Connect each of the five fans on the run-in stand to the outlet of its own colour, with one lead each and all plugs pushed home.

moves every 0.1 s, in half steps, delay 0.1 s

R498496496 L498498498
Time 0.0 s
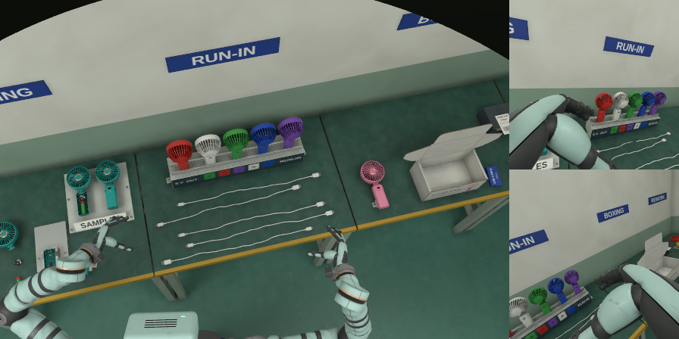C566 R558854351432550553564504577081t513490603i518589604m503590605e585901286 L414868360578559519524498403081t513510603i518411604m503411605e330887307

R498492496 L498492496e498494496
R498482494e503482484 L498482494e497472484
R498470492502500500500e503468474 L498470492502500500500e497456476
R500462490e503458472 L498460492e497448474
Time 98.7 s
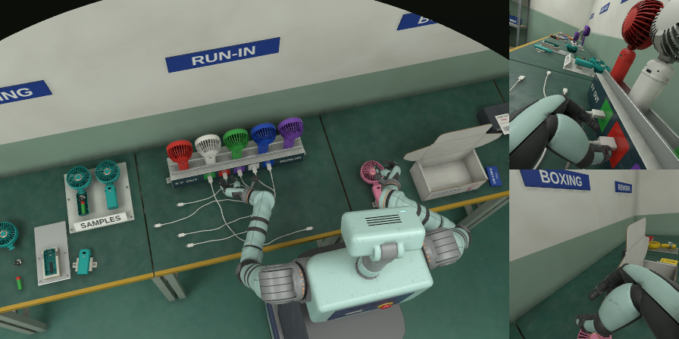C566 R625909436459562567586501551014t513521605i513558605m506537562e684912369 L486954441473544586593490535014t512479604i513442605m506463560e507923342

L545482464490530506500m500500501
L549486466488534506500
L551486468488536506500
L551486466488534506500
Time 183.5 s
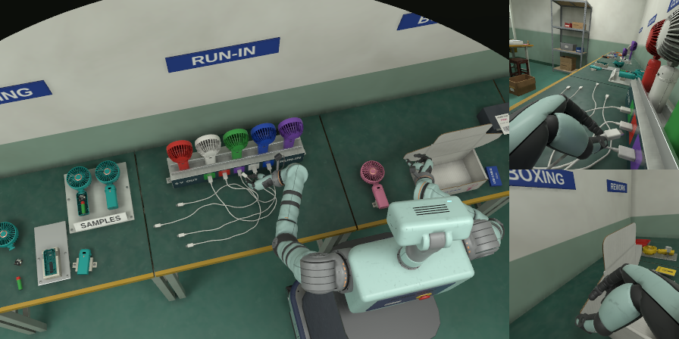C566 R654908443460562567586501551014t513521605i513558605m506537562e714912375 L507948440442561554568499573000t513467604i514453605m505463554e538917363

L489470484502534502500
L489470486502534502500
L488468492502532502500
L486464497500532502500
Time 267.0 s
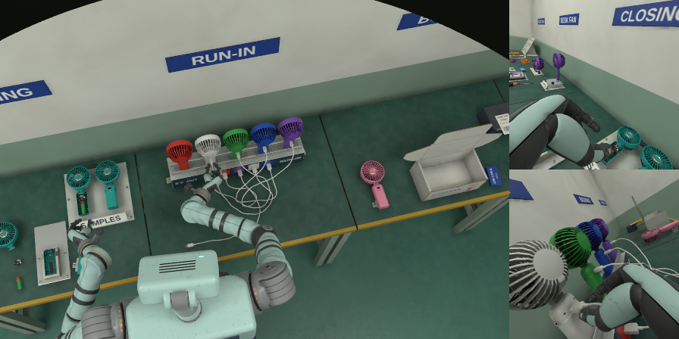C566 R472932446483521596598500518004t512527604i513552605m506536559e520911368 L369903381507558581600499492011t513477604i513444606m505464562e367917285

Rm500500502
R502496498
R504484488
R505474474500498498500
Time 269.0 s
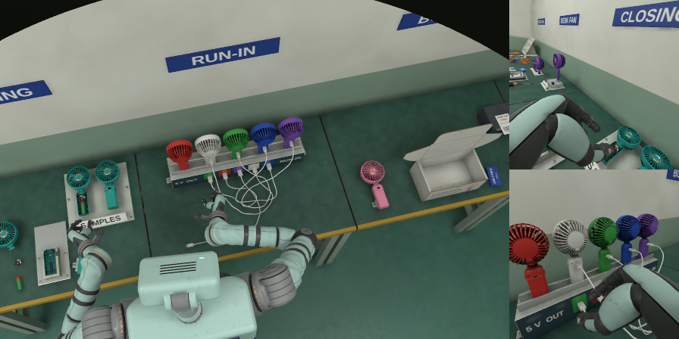C566 R469928413443565550562494579011t512523605i513556606m505537563e554906364 L370903381507558581600499492011t513477604i513444606m505464562e367917285

R497514464488470494500
R500522460492468498500
R502528458498466502500
R502536458500466506500
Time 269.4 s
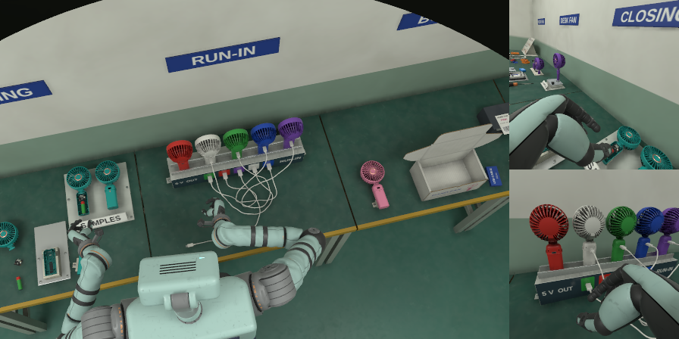C566 R468932404438573527539500592011t512523605i513556606m505537563e560903363 L370903381507558581600499492011t513477604i513444606m505464562e367917285

R502544460500464508500
R503548462500464508500
R503550464500466508500
R503552466502466506500
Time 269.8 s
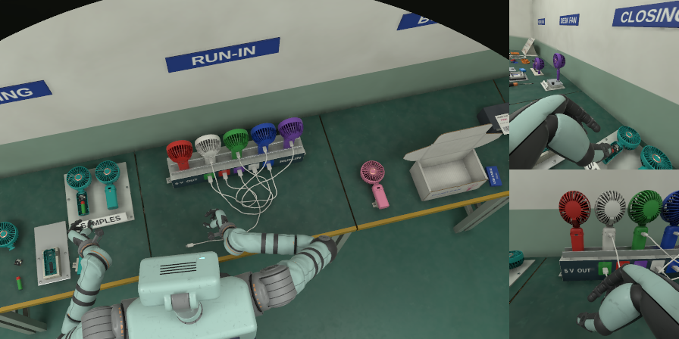C566 R468942394429570509513501599011t512523605i513556606m505537563e568902356 L370903381507558581600499492011t513477604i513444606m505464562e367917285

R501552466502466506500e514494491
R501550466500466508500e508490504
R501544470500470506500e502490508
R501536476500476504500e498496506
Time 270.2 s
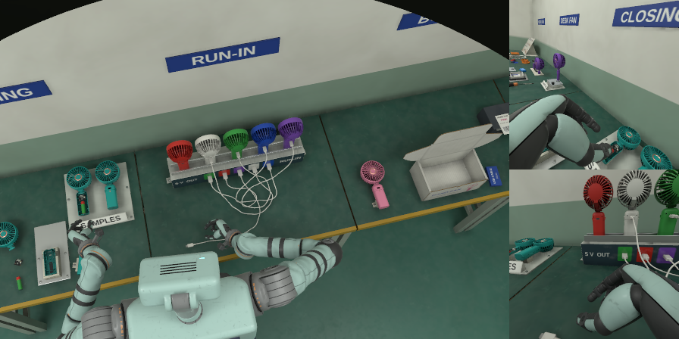C566 R468954386426566491488500599011t512523605i513556606m505537563e571901353 L370903381507558581600499492011t513477604i513444606m505464562e367917285

R501518486500486502500e498498504
R500504494
hold
hold
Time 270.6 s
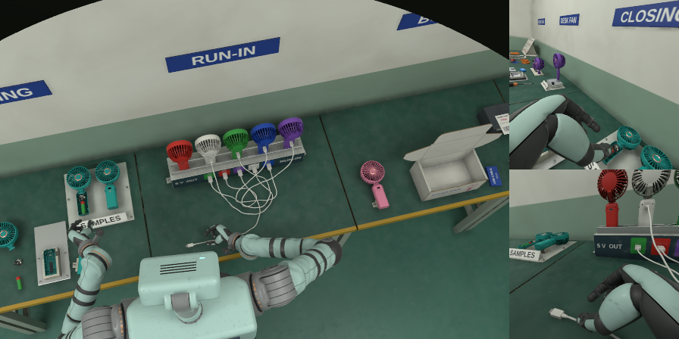C566 R468959383426565482477500597011t512523605i513556606m505537563e571900354 L370903381507558581600499492011t513477604i513444606m505464562e367917285

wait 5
R478506495498500504500e484514503
R458518490496500510500e466530503
R450522488496500510500e460538494
R452522488496500510500
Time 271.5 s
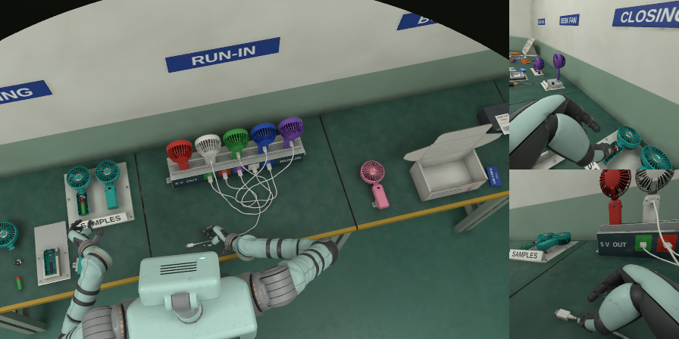C566 R464961382424562481477501597011t512523605i513556606m505537563e567903354 L370903381507558581600499492011t513477604i513444606m505464562e367917285

R462524491498500508500
R474524493
R484520493500500502500
R490514498
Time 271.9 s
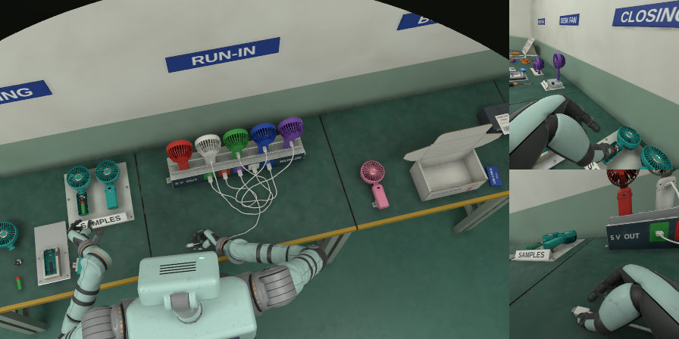C566 R455967380421557480476501597011t512523605i513556606m505537563e560912350 L370903381507558581600499492011t513477604i513444606m505464562e367917285

R496508498
hold
hold
Rt500503500i500495500
R502500500t500506500i500493500
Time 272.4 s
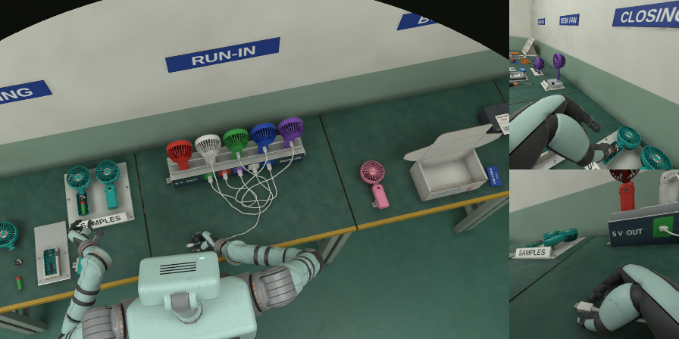C566 R453970380420557480476501597011t513523605i513556606m505537563e558914349 L370903381507558581600499492011t513477604i513444606m505464562e367917285

Ri500492499
Rt500505500
Rt500501499i501494498
Rt500505498i501490497m500500499
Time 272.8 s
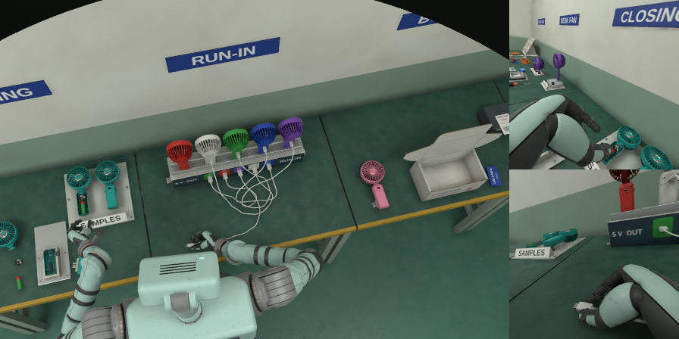C566 R454970380420557480476501597004t513528605i513552606m505537563e558914349 L370903381507558581600499492011t513477604i513444606m505464562e367917285

Rt500509497i502487496m500500497
Rt500512496i502486495
Rt500513496i502486495m500500497
Rm500500497
Rt501513495
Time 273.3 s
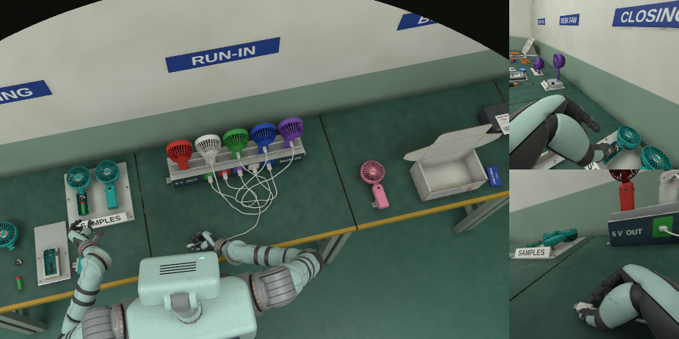C566 R454970380420557480476501597002t513528604i513549605m505537559e558914349 L370903381507558581600499492011t513477604i513444606m505464562e367917285

Rm500500497
hold
hold
R500482498t501513496m500500498
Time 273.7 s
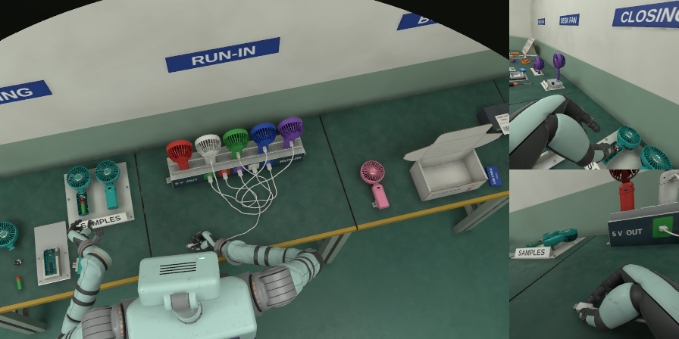C566 R454970380420557480476501597002t513529604i513549606m505537556e558914349 L370903381507558581600499492011t513477604i513444606m505464562e367917285

R500462498500502500500
R500446502500514500500t500509498i502490497m500500498
R500434504500526500500t500505499i501493498m500501498
R500430504500532500500t500506498m500501499e508498494
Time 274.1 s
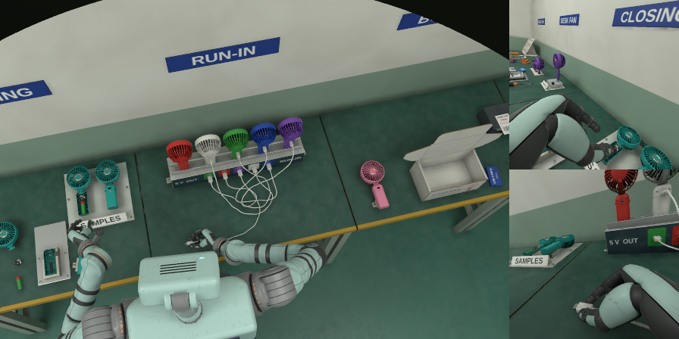C566 R453961381419557486484501599002t513528604i513549606m505537554e560910352 L370903381507558581600499492011t513477604i513444606m505464562e367917285

R500428504500534500500t500508497i501491497e501508486
R500430504500534500500t501510497i502490497
R498432506502536500500t501511496i502489496m500500499
R498436510502536500500t501512496i502487495
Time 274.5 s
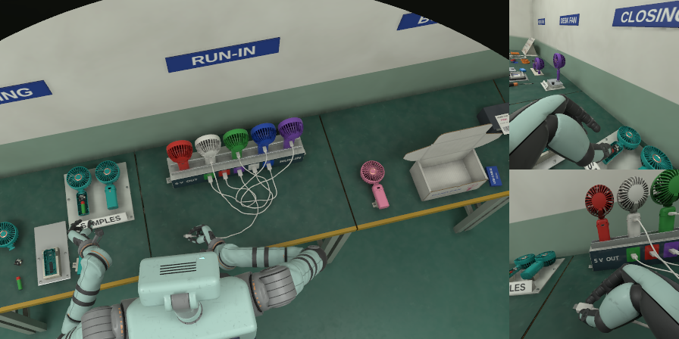C566 R453946383418557507509501600003t513528604i513549606m505538554e560911351 L370903381507558581600499492011t513477604i513444606m505464562e367917285

R497442516500536500500t502514496i502486495
R497448522502536502500
R497452526502536502500
R495460532502536500500
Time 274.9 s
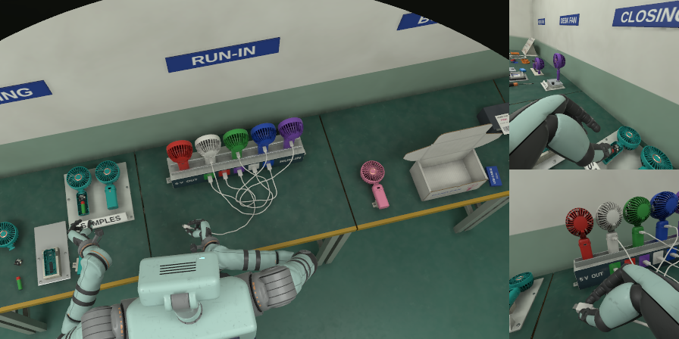C566 R453934388423557529536501593002t513529604i513549606m505538553e553916348 L370903381507558581600499492011t513477604i513444606m505464562e367917285

R495468538502536500500
R494474544500536500500
R494478550500536500500
R494486554502536500500
